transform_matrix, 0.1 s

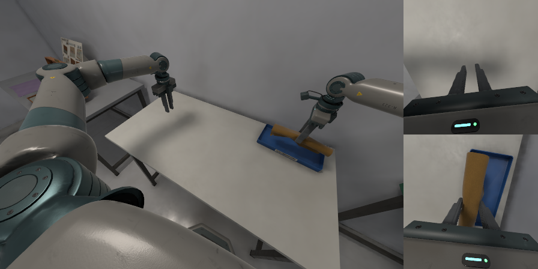R 698 -188 991, 0 1 -100, 99 -16 -1, 47. L 609 503 972, 0 1 -100, 100 -10 0, 26. Base. Head 27 49. Camera 126 36 1475, 58 30 -75, 46 -89 0
right matrix: 0.161 0.987 -0.004 0.698 0.987 -0.161 0.006 -0.188 0.005 -0.005 -1.000 0.991; gripper: 0.047
left matrix: 0.100 0.995 -0.002 0.609 0.995 -0.100 0.007 0.503 0.006 -0.002 -1.000 0.972; gripper: 0.026
base: 0.000 0.000 0.000
head: 0.475 0.851

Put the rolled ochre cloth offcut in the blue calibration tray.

right matrix: 0.161 0.987 0.000 0.699 0.987 -0.161 0.000 -0.189 0.000 0.000 -1.000 0.992; gripper: 0.042
left matrix: 0.100 0.995 -0.002 0.609 0.995 -0.100 0.006 0.503 0.006 -0.002 -1.000 0.971
